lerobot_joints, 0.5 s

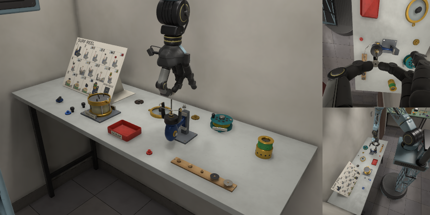R joints 36 57 7 116 -37 9 1, 530 -275 224, 0 0 -100, 100 5 0, 11, tips 0 -20 158, 30 100 174, 0 15 160, -30 106 172. Torso joints 873. Base. Camera -221 -830 619, 70 56 -44, 63 -78 0
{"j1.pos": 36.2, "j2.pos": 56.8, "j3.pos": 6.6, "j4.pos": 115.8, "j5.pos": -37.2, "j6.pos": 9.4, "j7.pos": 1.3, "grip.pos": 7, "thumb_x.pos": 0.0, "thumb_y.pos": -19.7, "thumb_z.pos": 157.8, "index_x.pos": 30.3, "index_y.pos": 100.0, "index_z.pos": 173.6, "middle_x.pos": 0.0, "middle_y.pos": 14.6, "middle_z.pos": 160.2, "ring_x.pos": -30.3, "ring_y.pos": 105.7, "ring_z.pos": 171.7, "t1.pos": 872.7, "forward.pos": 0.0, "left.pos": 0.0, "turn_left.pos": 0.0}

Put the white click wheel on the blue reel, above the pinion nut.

{"j1.pos": 35.9, "j2.pos": 56.9, "j3.pos": 6.7, "j4.pos": 115.9, "j5.pos": -37.0, "j6.pos": 9.4, "j7.pos": 1.5, "grip.pos": 0, "thumb_x.pos": 0.0, "thumb_y.pos": -16.9, "thumb_z.pos": 156.1, "index_x.pos": 30.3, "index_y.pos": 100.1, "index_z.pos": 173.5, "middle_x.pos": 0.0, "middle_y.pos": 10.1, "middle_z.pos": 157.4, "ring_x.pos": -30.3, "ring_y.pos": 110.9, "ring_z.pos": 167.9, "t1.pos": 872.7, "forward.pos": 0.0, "left.pos": 0.0, "turn_left.pos": 0.0}
